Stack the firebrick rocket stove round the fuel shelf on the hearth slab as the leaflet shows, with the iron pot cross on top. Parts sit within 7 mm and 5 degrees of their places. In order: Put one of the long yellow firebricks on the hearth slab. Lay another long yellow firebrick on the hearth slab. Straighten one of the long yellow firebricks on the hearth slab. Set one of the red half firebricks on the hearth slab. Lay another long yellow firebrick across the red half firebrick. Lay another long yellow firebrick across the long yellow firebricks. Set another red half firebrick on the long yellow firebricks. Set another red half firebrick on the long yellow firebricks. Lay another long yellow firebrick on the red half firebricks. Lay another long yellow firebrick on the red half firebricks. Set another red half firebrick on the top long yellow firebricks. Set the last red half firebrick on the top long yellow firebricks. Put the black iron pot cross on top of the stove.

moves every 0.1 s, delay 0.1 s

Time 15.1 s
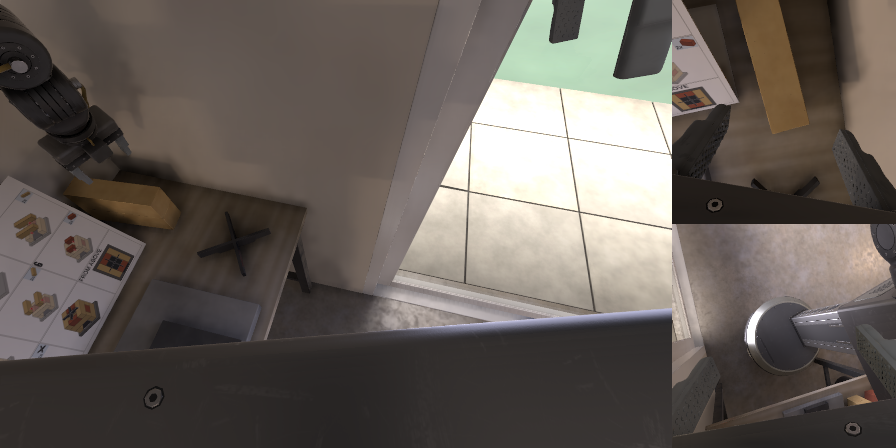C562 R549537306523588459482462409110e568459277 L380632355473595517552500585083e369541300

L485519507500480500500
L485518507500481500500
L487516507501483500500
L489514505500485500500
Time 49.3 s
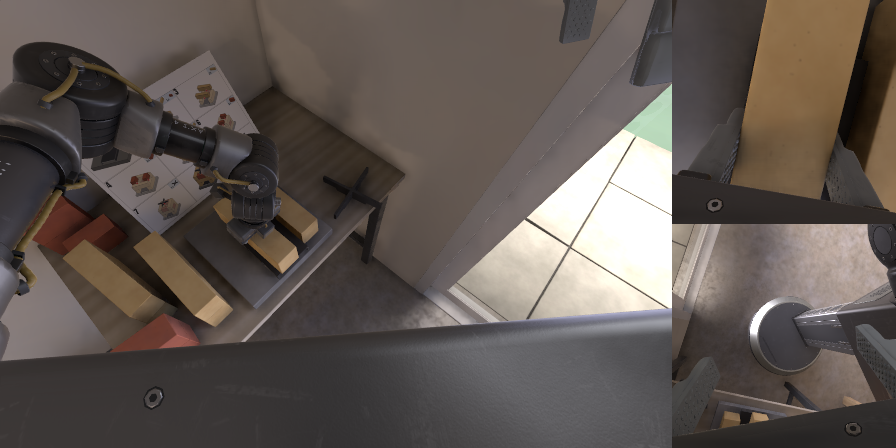C562 R550536303524589461483464408110e571458274 L450669337476595520566501575057e421563325

L479465488
L469478484
L464494482
L468506484500501500500e473502491
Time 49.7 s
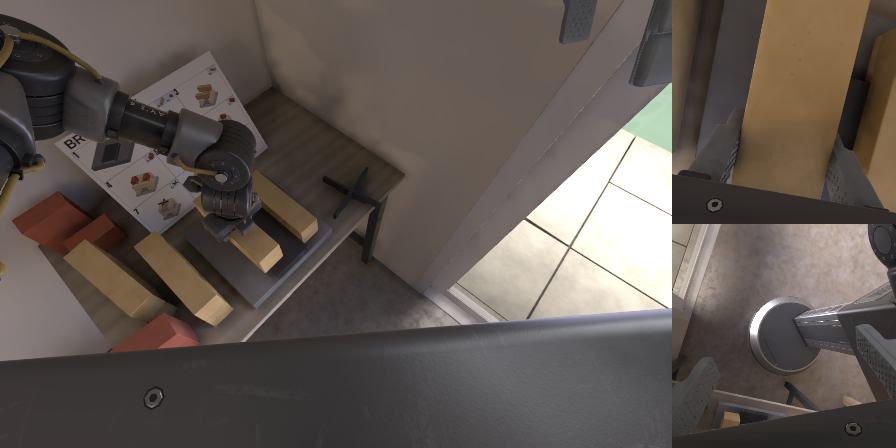C562 R550536303523589461483464408110e571458274 L439662332476595520566501575057e409557323

Re499500499 L478512488
L490511493
L497506496e495511496
L502500499
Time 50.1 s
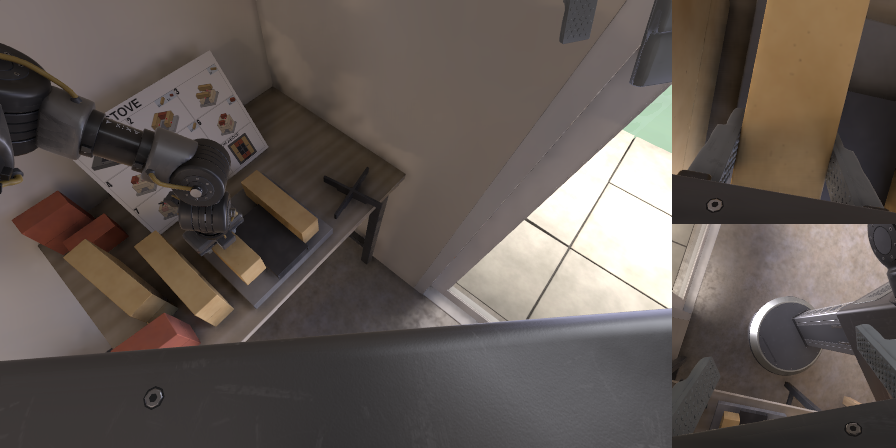C562 R550536303524589461483464408110e571458274 L433667329477595520567500574057e405560321

hold
hold
hold
hold
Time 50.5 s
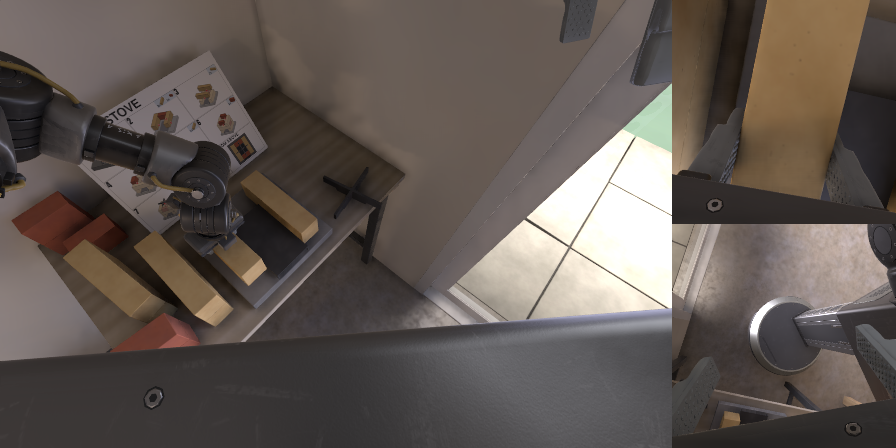C562 R550536303524589461483464408110e571458274 L433668329477595520567500575057e404562320

L501494499
hold
L501493499
hold
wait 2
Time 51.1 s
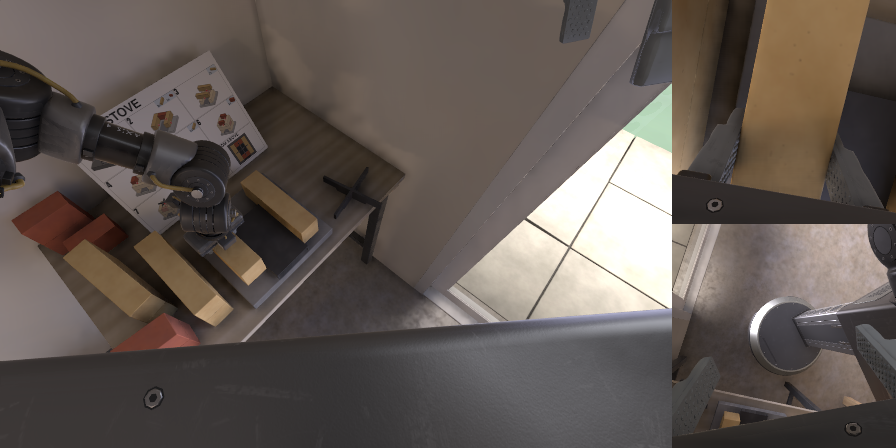C562 R550536303524589461483464408110e571458274 L433668329477595520567500575057e403562321

L502500498
L502506497
L502513497
L501516498e500522494
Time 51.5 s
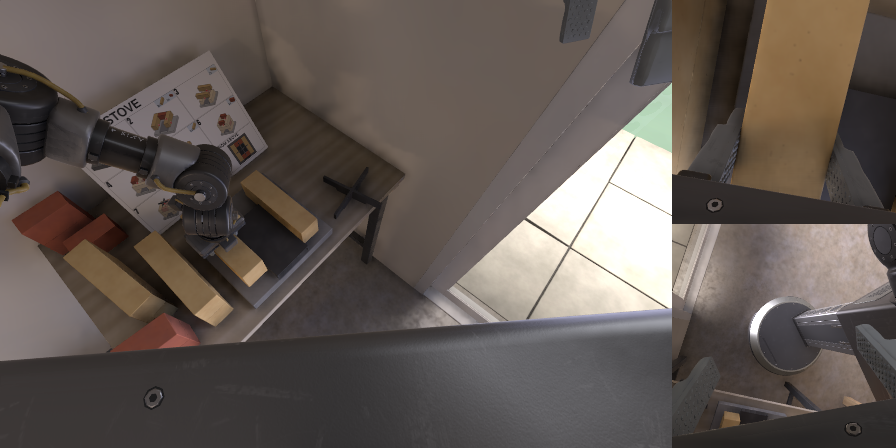C562 R550536303524589461483464408110e571458274 L433671329477595520567500575057e404564320

L501515499
L501511499
L501505499
L501506498500500500517
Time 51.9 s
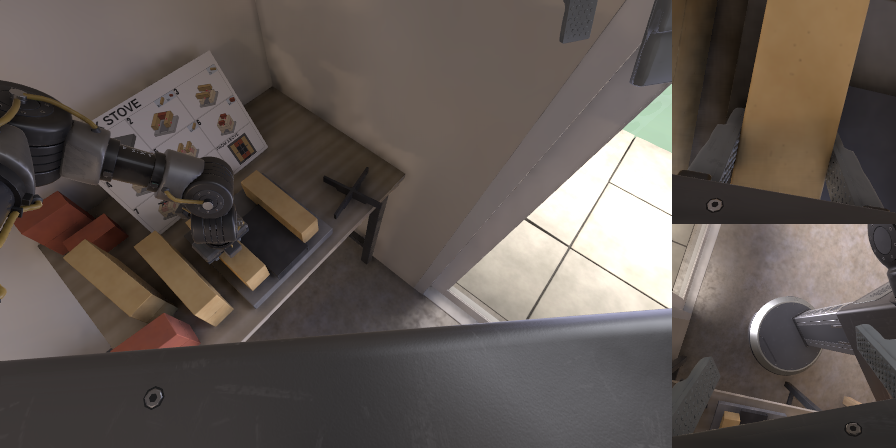C562 R550536303524589461483464408110e571458274 L433679329477595520567500575057e404572318

hold
hold
hold
hold
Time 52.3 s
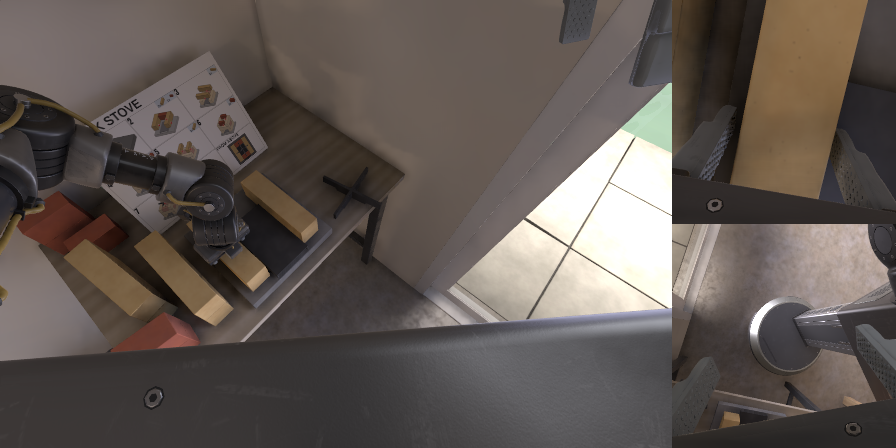C562 R550536303523589461483465408110e570458275 L433679329477595521567500575074e403573319

L499495500
L500487500
L502475502
L506468504500500501503
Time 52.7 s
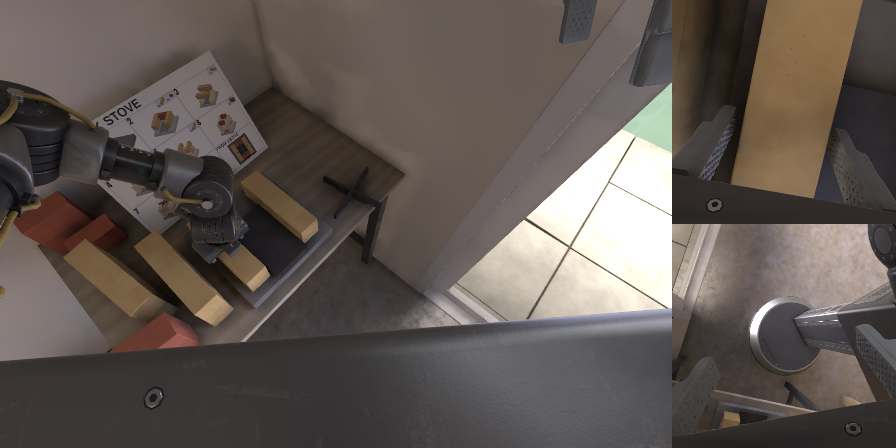C562 R550536303524589461483464408110e571458274 L434675329477595520567500574074e403570319

L514467514
L523471525
L530480534501499501500
L536488539
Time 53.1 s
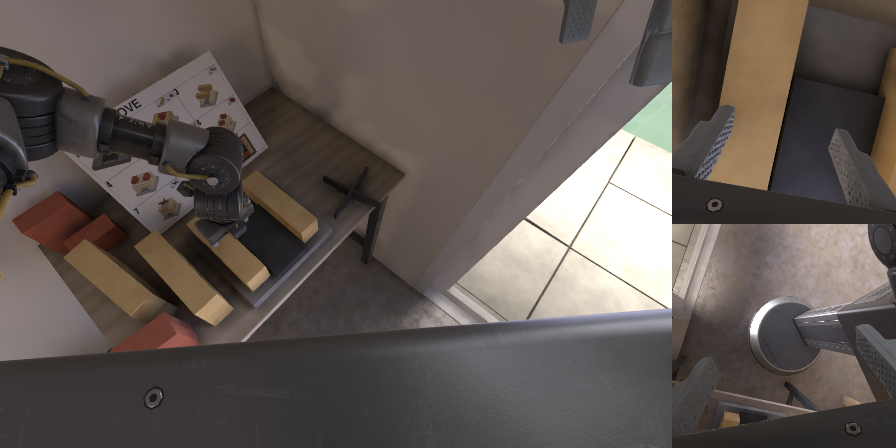C562 R550536303524589461483464408110e571458274 L440664336476595521567501575077e407563322

L538497540501500501500
L537502541
L534510537501500501500
L530516532
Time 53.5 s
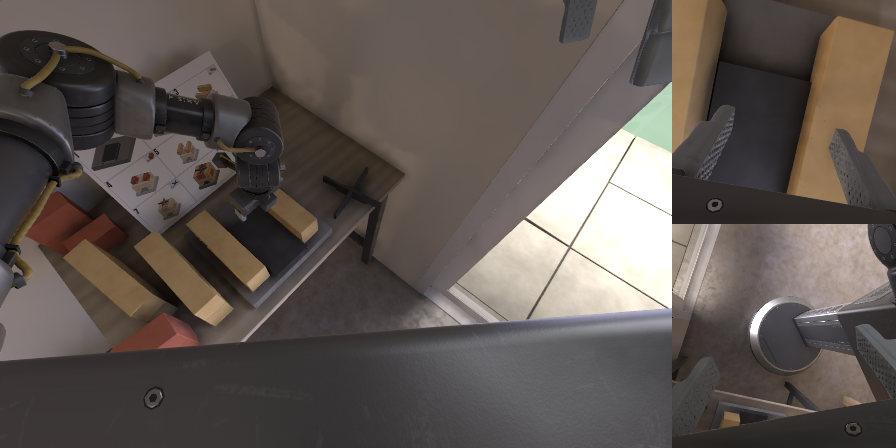C562 R550536303524589461483465408110e570458274 L454663352475594521566501575077e422562326

L521524522
L513527514
L506527506
L501523502
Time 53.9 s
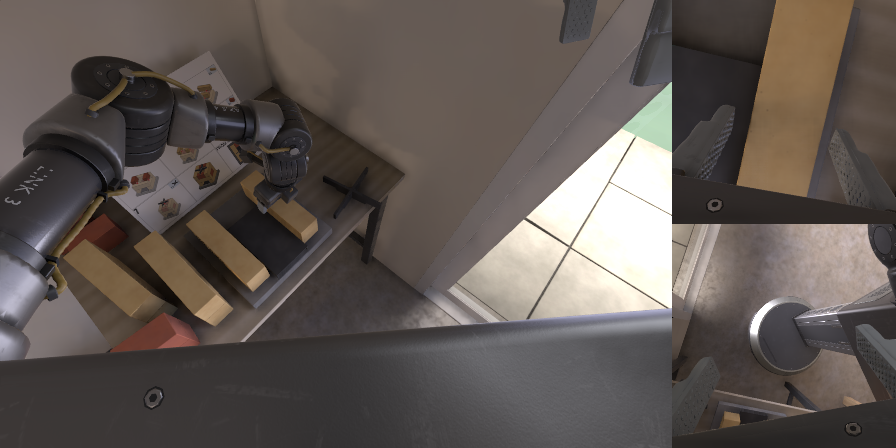C562 R550536303524589461483464408110e570458274 L462674360474594522566501575077e437571325

L499516500
L500510500501501500460
L500505500501500500460
L500502500500500500460
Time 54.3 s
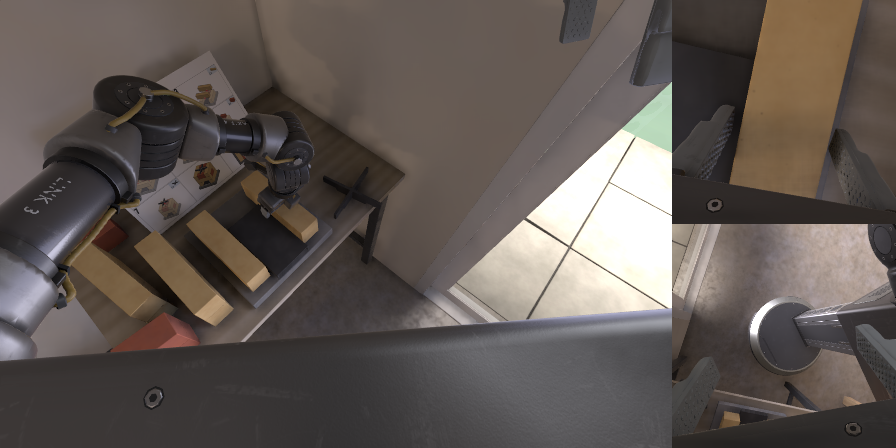C562 R550536303524589461483464408110e571458274 L462678361474594522567501575077e438575324

L500501500500500500460
L500500500500500500460
L501500500500500500490
L501500500500500500490
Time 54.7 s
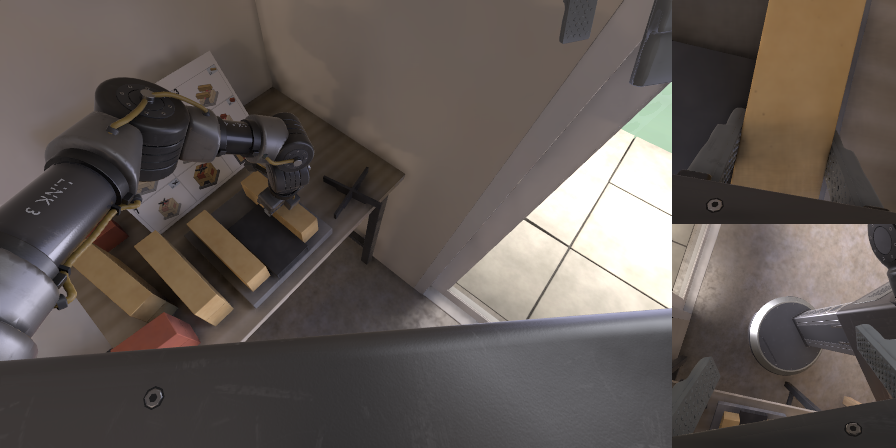C562 R550536303524589461483465408110e571458274 L462679360474594522566501575057e438575324

L501500500500500500490
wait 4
L501499500
L501497501
L501495501
L501492502
L503493504
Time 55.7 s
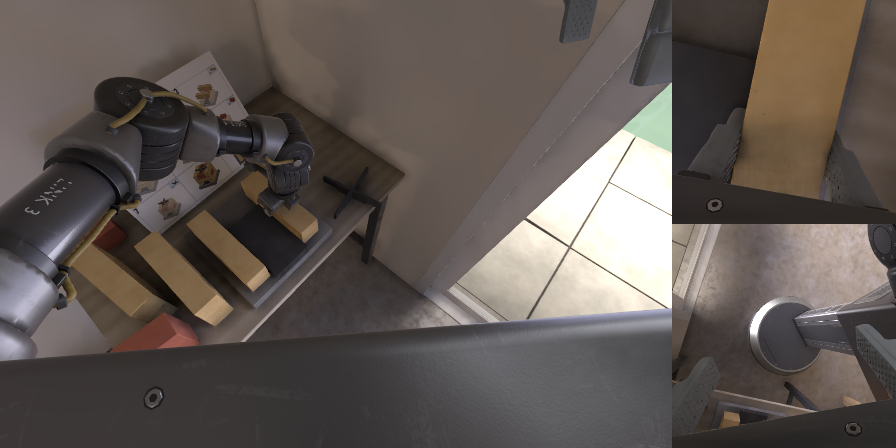C562 R550536303524589461483464408110e571458274 L462679360474594522566501575057e438575324

L504494506
L503497503
L502499501
L501500499
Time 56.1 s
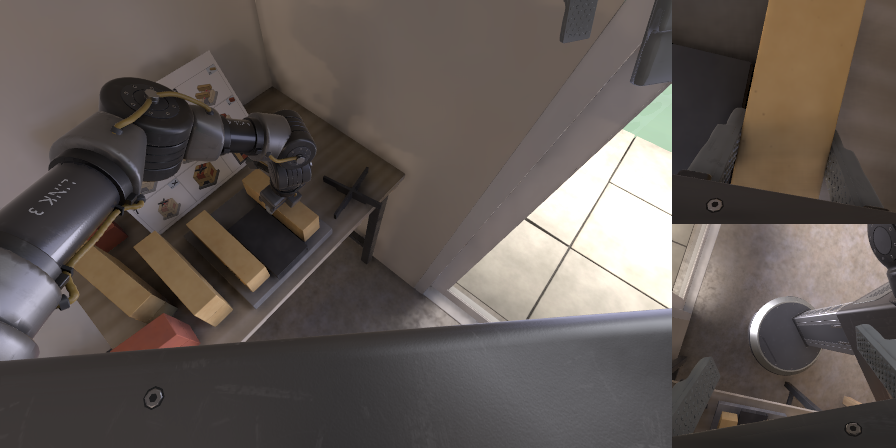C562 R550536303524589461483464408110e570458274 L463679362474594522566501575057e440575323

L501500499500500500517
hold
hold
L500501499
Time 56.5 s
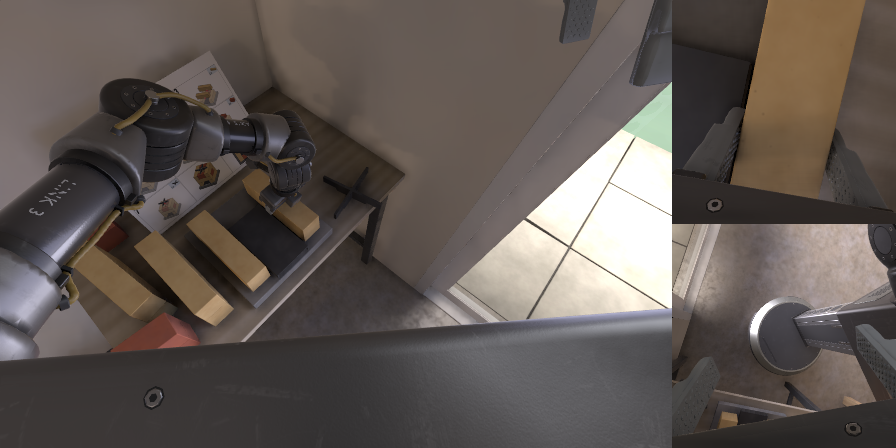C562 R550536303524589461483464408110e571458274 L463679362474594522566500575068e440575324

L500500499
L499495499
L499486500500501500500
L496473499500504500500e488475507
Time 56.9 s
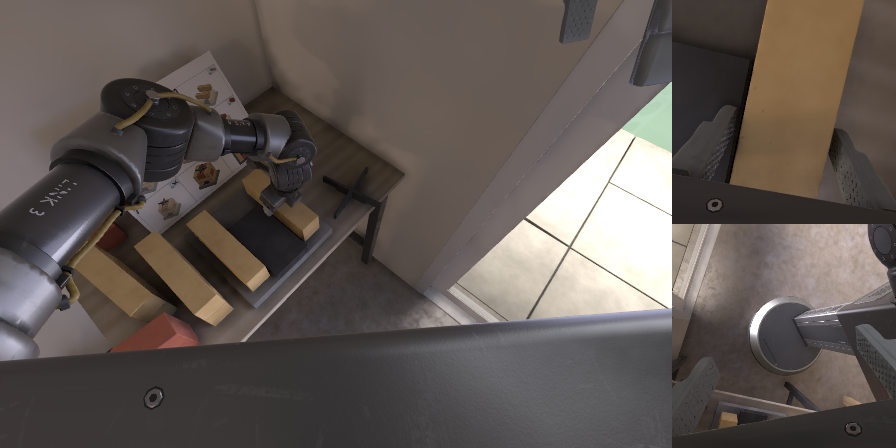C562 R550536303524589461483464408110e571458274 L463677362474594522566500575074e439574324

L492462496500508500505
L486454494500512500500
L482454492499516500500
L479457491499519500500
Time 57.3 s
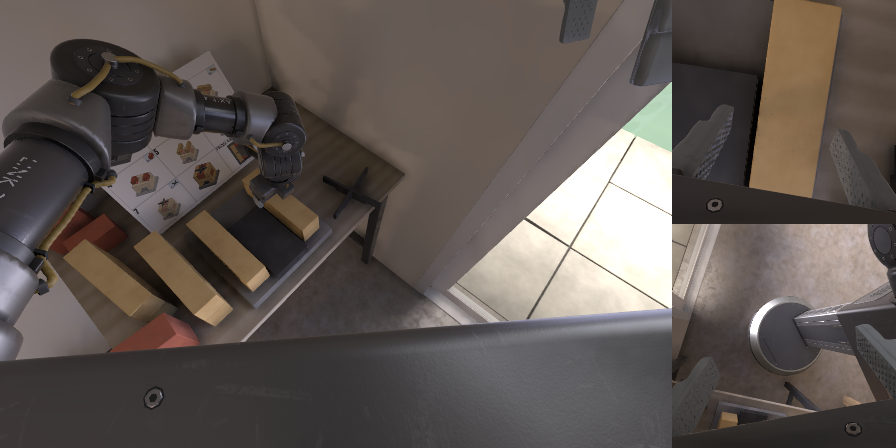C562 R550536303523589461483464408110e570458274 L460665361477594525573500568079e431563326

L478461490499520500500
L479465490499519499500
L480467490499519499500
L482471491499517500500
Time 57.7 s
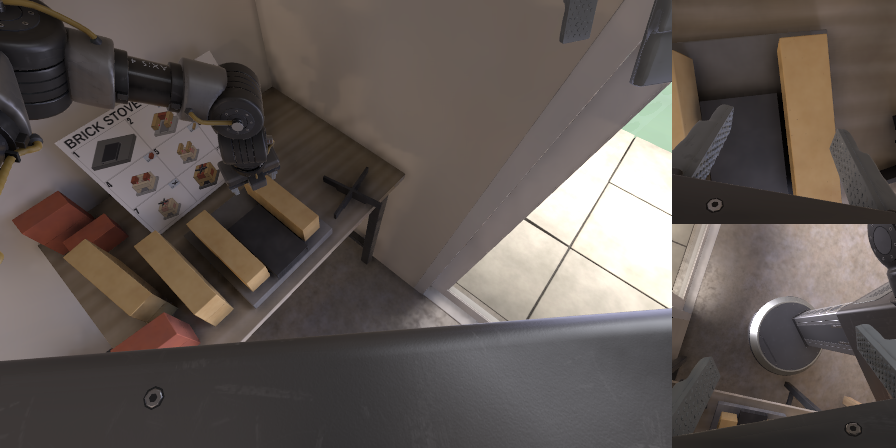C562 R550536303523589461483464408110e571458274 L451647357485594530590500544079e410546324

L484475493499515500500
L489482495499511500500
L493489497499507500500e487487494
L497495498
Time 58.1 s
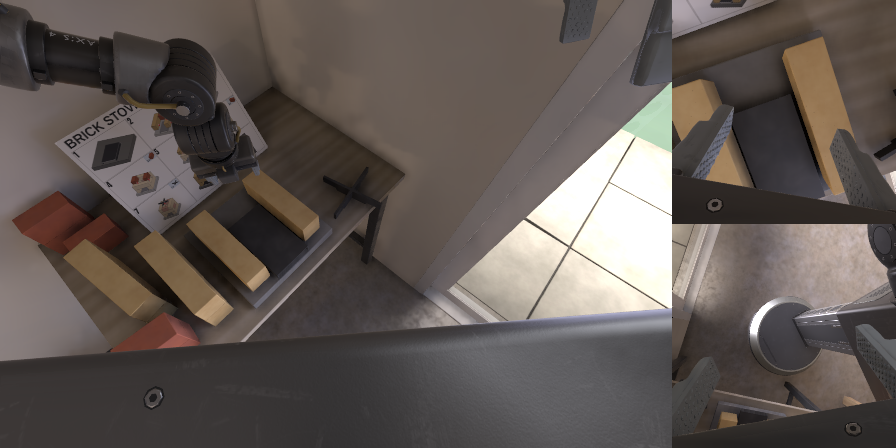C562 R550536303524589461483464408110e571458274 L446638354491594532597500526079e401539321

hold
hold
hold
hold
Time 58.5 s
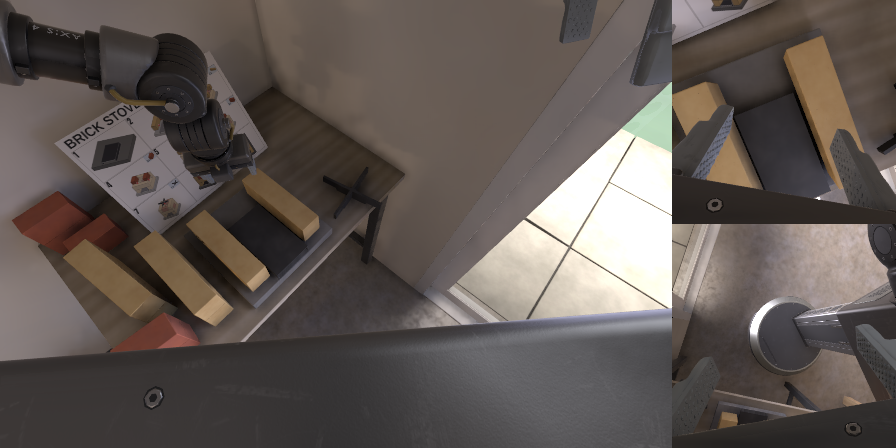C562 R550536303524589461483464408110e570458274 L445637354492595531597500525079e401538321

hold
hold
L500501501
hold
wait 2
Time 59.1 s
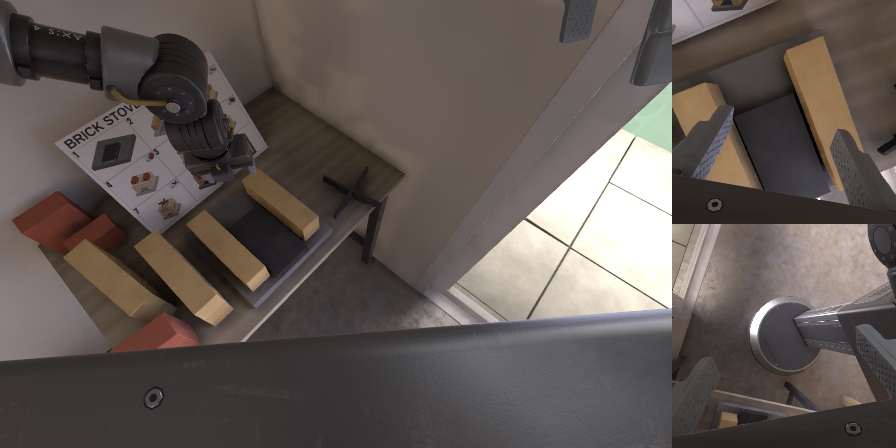C562 R550536303524589461483464408110e570458274 L445638354492595531597500525079e401539321

B499500500
B490500500
B476500500
B466500500
B466500500
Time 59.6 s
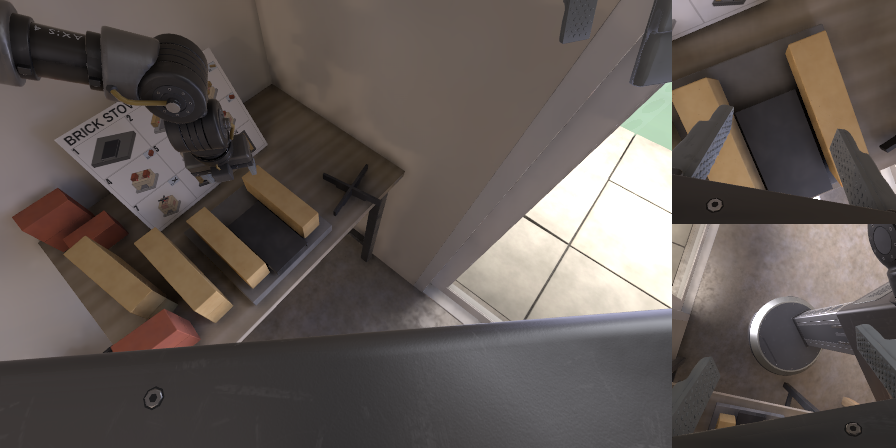C562 R550536303524589460483464408110e571458270 L445638353492595530597501525079e401538316

B476500500
hold
hold
hold
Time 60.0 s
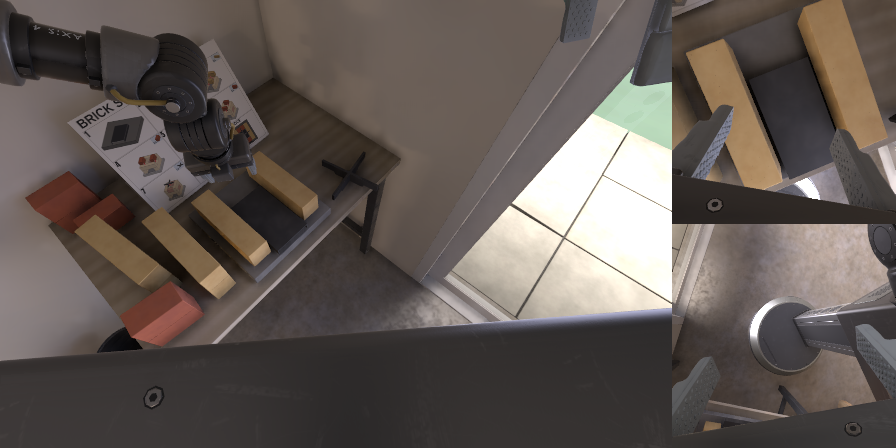C562 R550535304523589462483465408110e570458277 L445637355492594532597500525079e401539324

hold
hold
hold
hold
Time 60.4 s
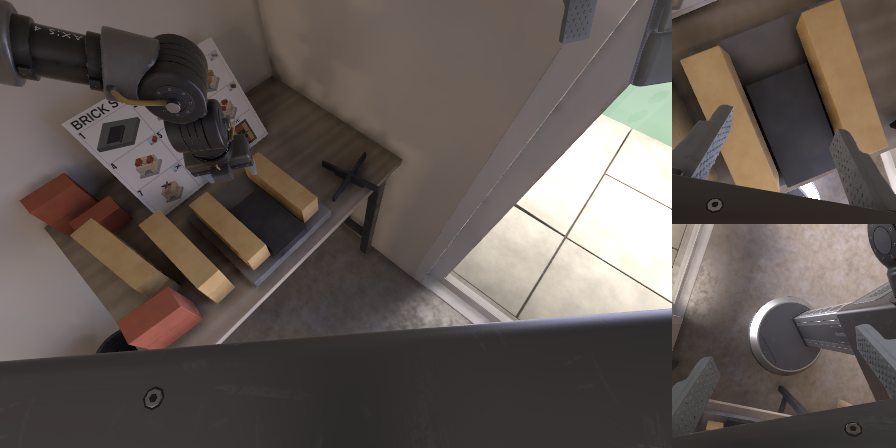C562 R550536303524589461483464408110e570458274 L445638354492595531597500525079e401539321

hold
hold
hold
hold
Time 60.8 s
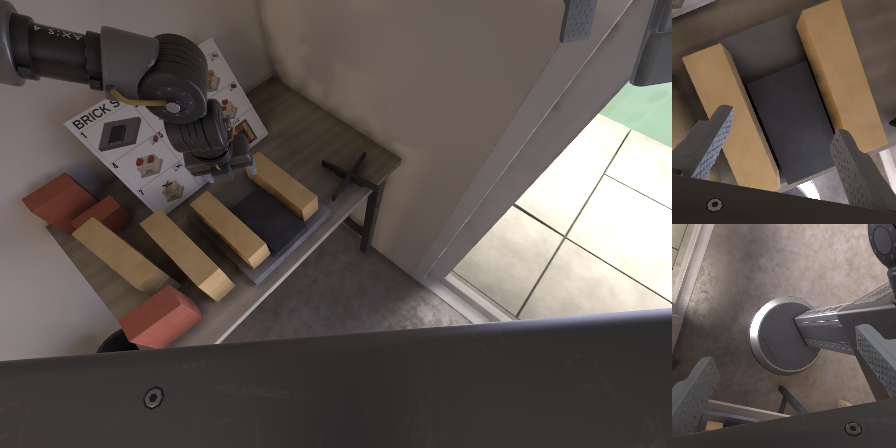C562 R550536303524589461483464408110e571458274 L445638354492595531597500525079e401538320

L498498493500502500495
L494500488500505500500
L488503480500510500500
L483505472499514499505
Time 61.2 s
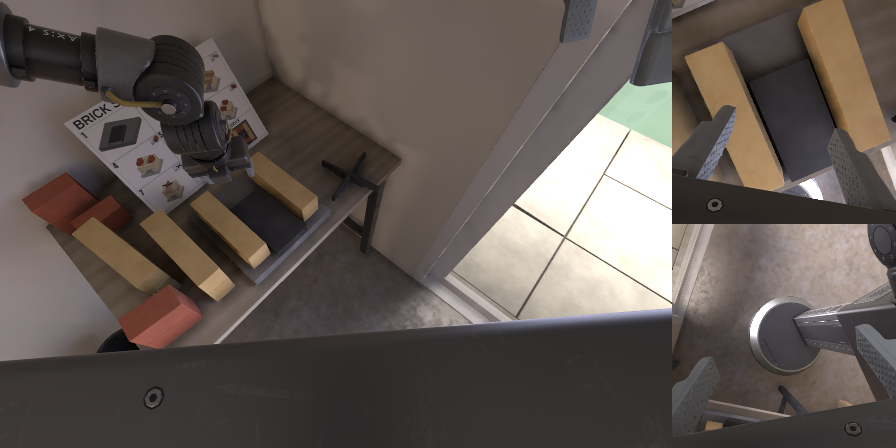C562 R550536303523589461483465408110e570458274 L443638351493595532598500520074e396539319

L479506464499518499500
L476506459499519500500
L477506458499519500500
L478506459499519500500e459506470
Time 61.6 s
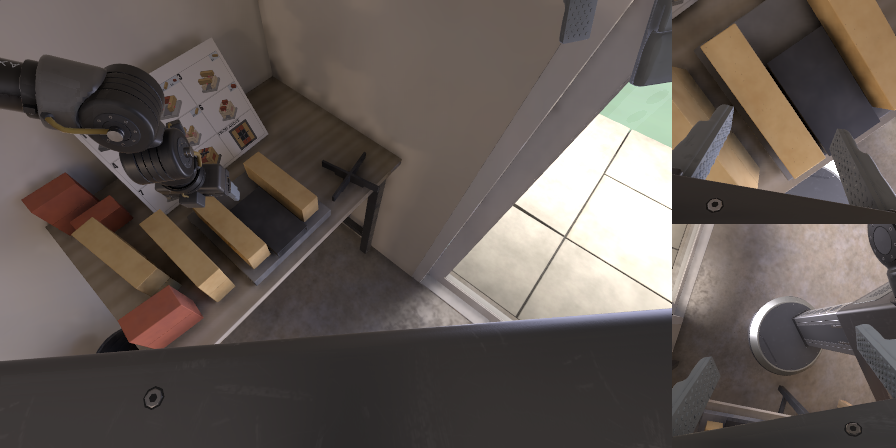C562 R550536303524589461483464408110e571458274 L435640337501595531600500496079e381541310

L477507459499520500500
L477506460499520500500
L476507459499519500500e454521452
L476506459499519500500e457521447
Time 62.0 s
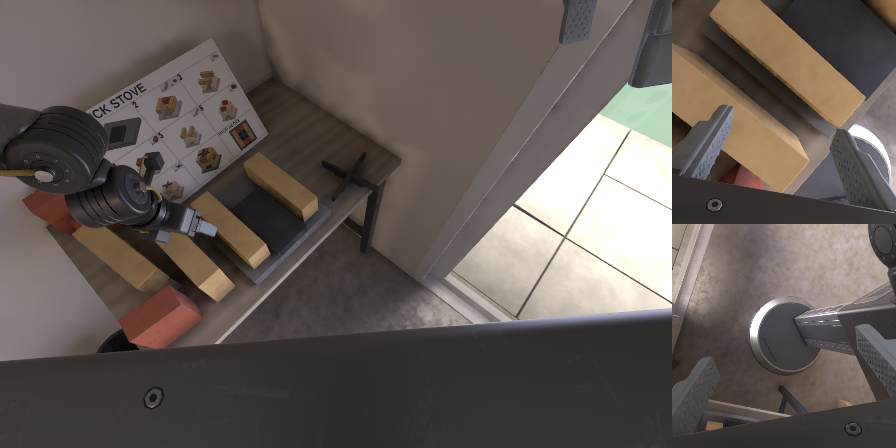C562 R550536303523589461483464408110e571458274 L426643320509595529595500469079e363546294

L476506457499520500500
L477506458499520500500
L477506458499519501500
L477506459499519501500
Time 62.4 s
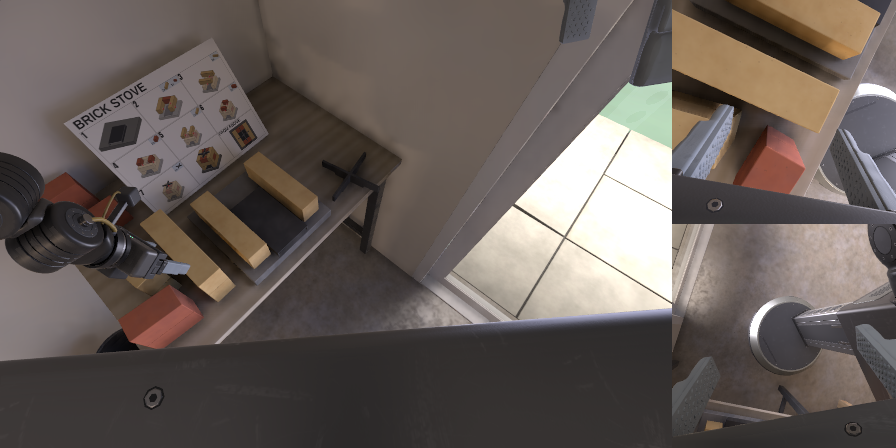C562 R550536303524589461483464408110e571458274 L417645304516596524584500445079e349552271

L479505462499518500500
L482505467500515500500
L487504476500511500500
L492502486500507500500
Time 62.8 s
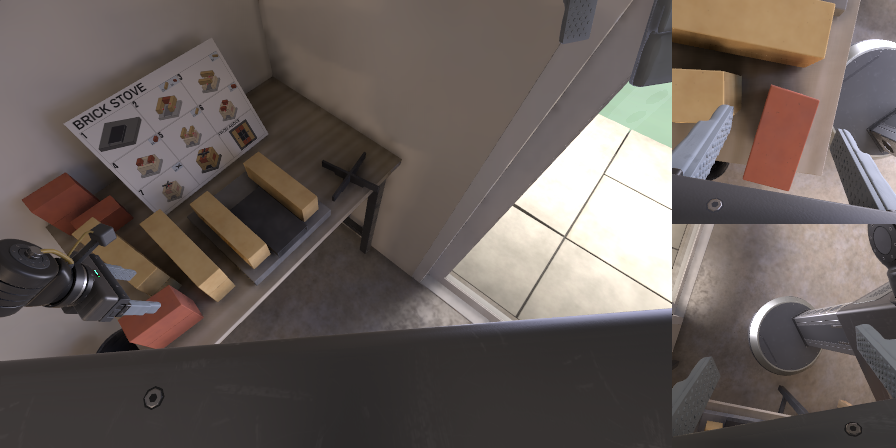C562 R550536303523589461483464408110e571458274 L409647291520596520571500429079e344553254

L496501494499504500500
hold
L500500500
hold
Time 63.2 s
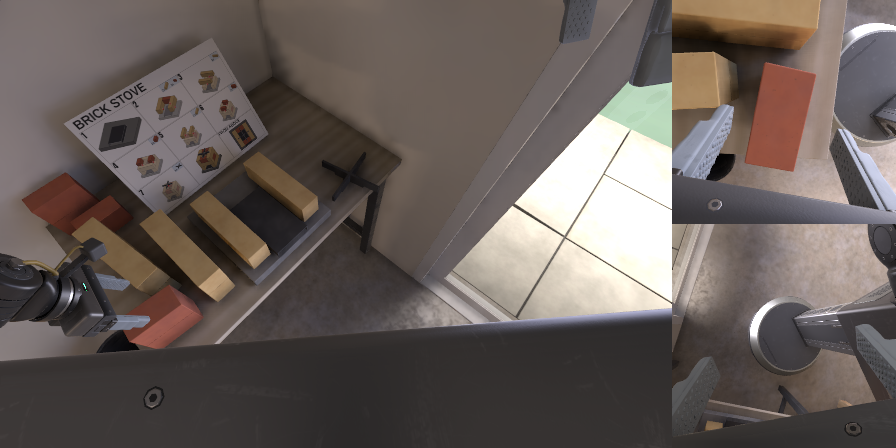C562 R550536303523589461483464408110e571458274 L407647287521596518565500424079e342553248

hold
L500506500
L500513500
L500525500500500501500
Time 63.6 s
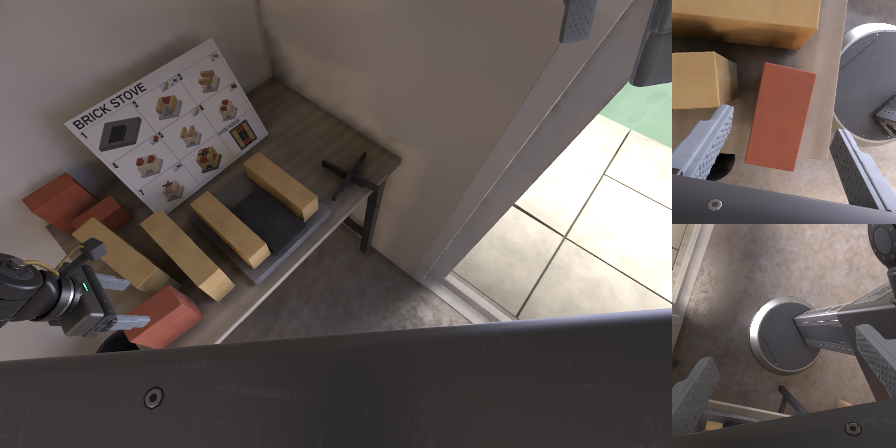C562 R550536303524589461483465408110e571458274 L407649287521596518566500424079e343554249

L501534499
L501537499
L500535500
L500529500
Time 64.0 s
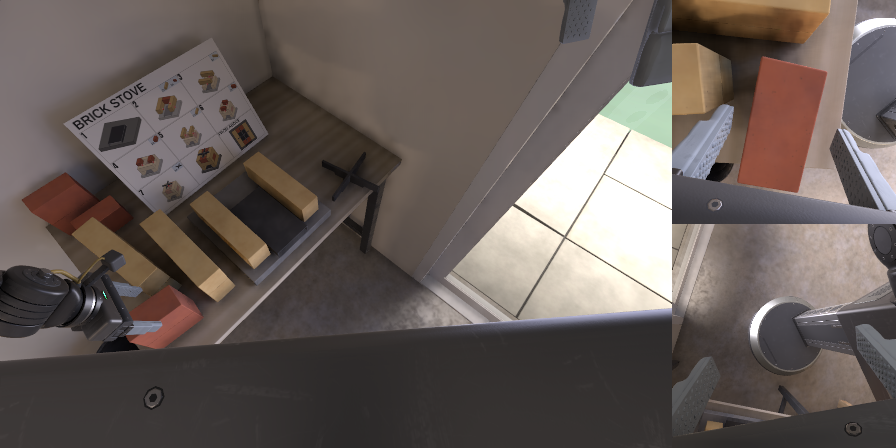C562 R550536303524589461483464408110e571458274 L407660287521596518565500424079e344559253

L500523500
L500515500
L500509500500500500460
L500504500500500500460
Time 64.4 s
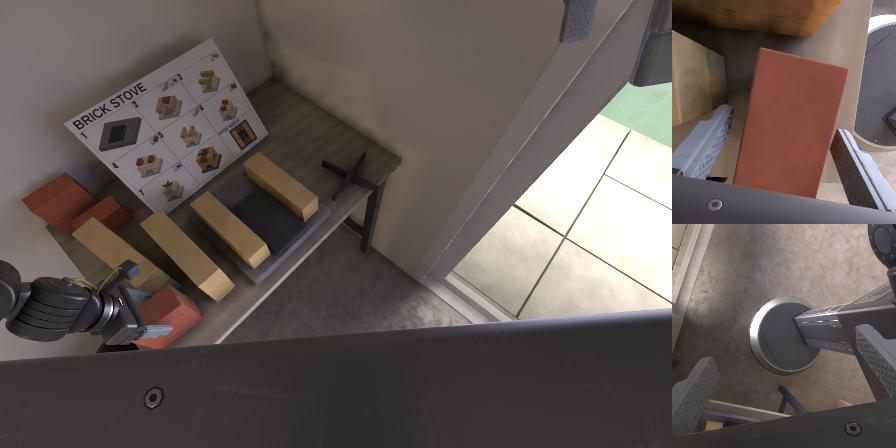C562 R550536303524589461483465408110e571458274 L407670287521596518565500424079e345564256

L500502499500500500460
hold
L500500500500500500460
L501500500500500500490
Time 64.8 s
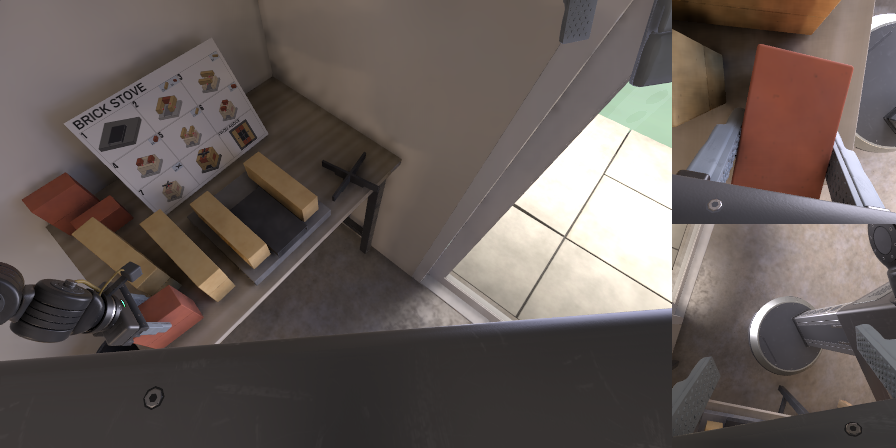C562 R550536303524589461483464408110e571458274 L407671287521596518565500424057e346565257

L501500500500500500490
L501500500500500500490
L501499500
L501495500
L501488500
L501474501
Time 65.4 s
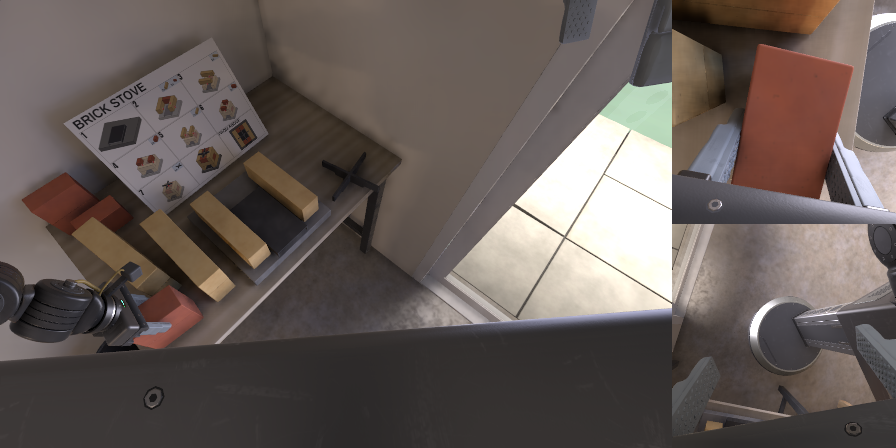C562 R550536303524589461483464408110e571458274 L408670286521596518565500424057e346564256

L501463504
L504455513501499500500
L508457525
L512465539501498500500
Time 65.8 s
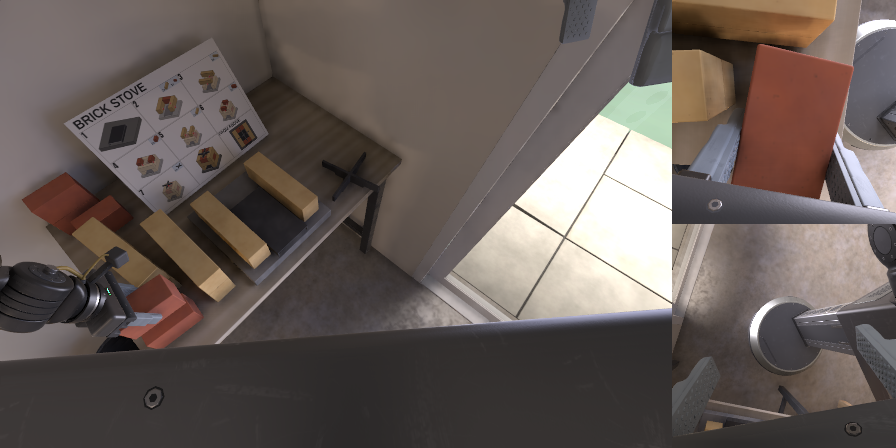C562 R550536303524589461483465408110e571458275 L409655291520596518566500425057e344557256

L515476549500498500500e513488545
L517485556500498500500e518490552
L517491557500498500500e520492550
L517495556501497500500e522494546
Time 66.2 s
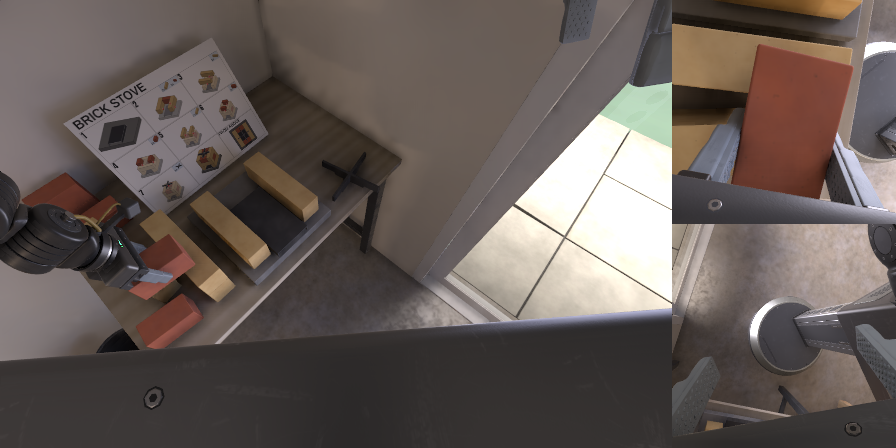C562 R550536303524589461483464408110e571458274 L415649311520596518568500427057e351554274

L517496554501497500500
L517496555
L517496556501498500500
L517496556501497500500
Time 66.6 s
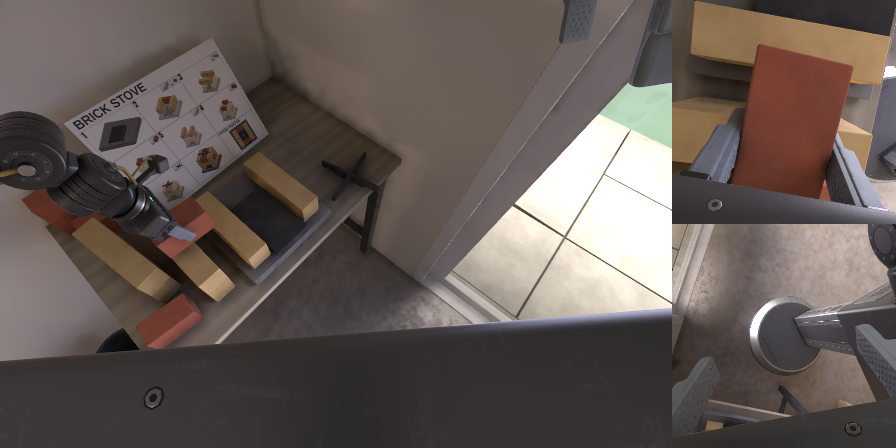C562 R550536303524589461483465408110e571458274 L421649334519596519570500429057e361553291

L517496555
L516497554501498500500
L516499554501498500500e535500533
Re500500500 L516503553501497500500e538503532
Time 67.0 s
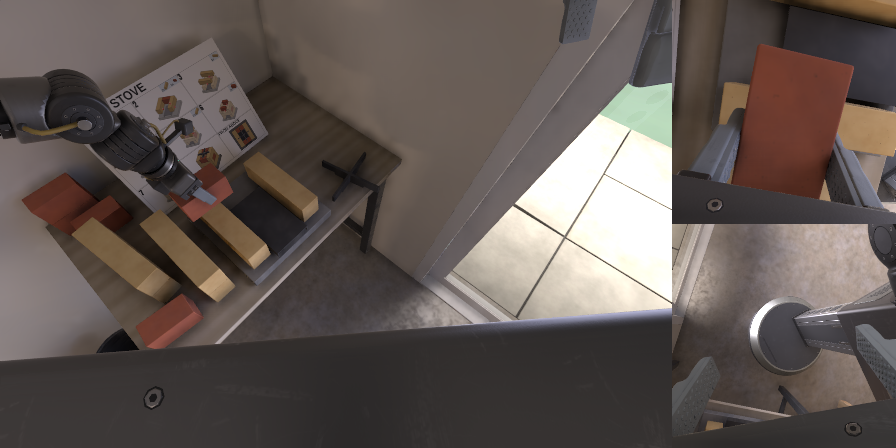C562 R550536303524589461483464408110e571458274 L427649353519596520572500431057e371554301

L515506550e538505528
Re503499502 L512512541501498500500
L509518529
L504518515
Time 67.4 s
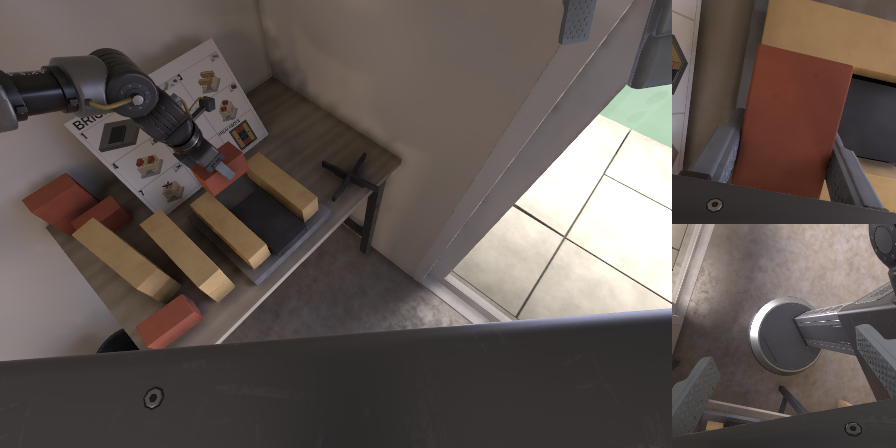C562 R550536303524589461483464408110e571458274 L432654371519596520574500433057e385557312

L501511506
L498505499
hold
hold
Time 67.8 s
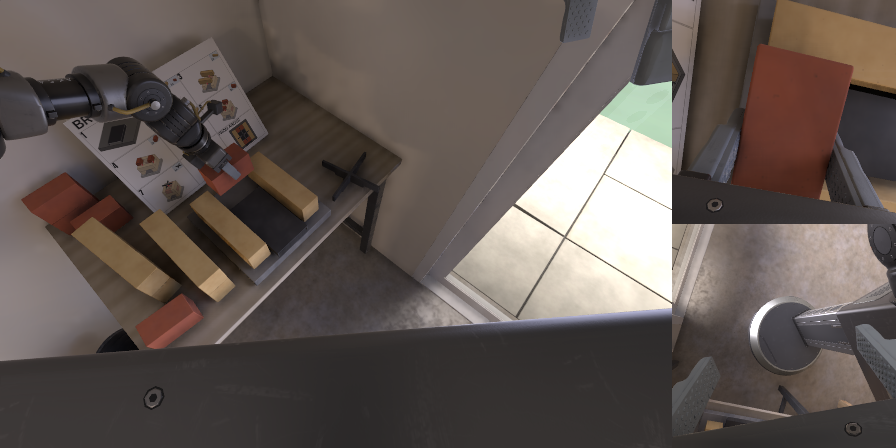C562 R550536303524589461483464408110e571458274 L433659374518596521574500433057e391561315

hold
hold
hold
hold
L500496499
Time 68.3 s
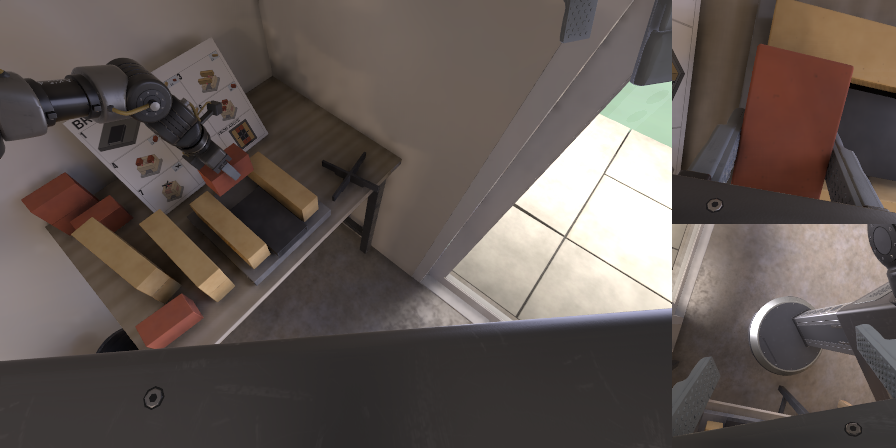C562 R550536303524589461483464408110e571458274 L433659374518596521574500433057e391561315

hold
L501496499
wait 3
L500502499
L500510499
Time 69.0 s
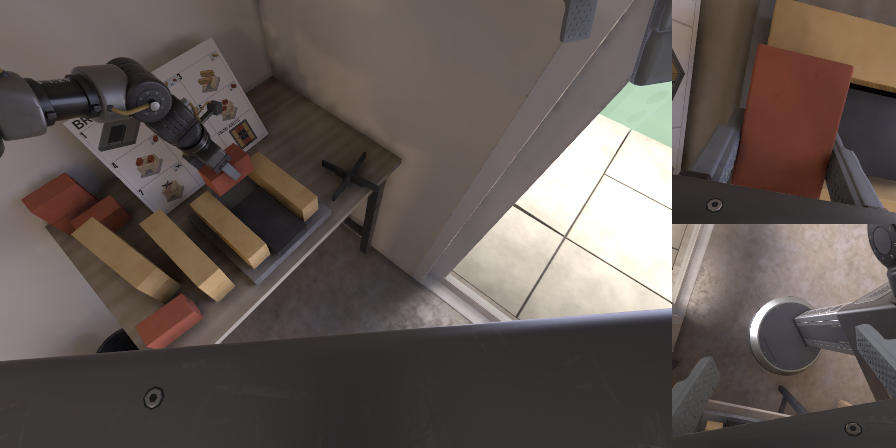C562 R550536303524589461483464408110e571458274 L433659374518596521574500433057e391561315

L500521498
L500528499
L499530499
L500526499
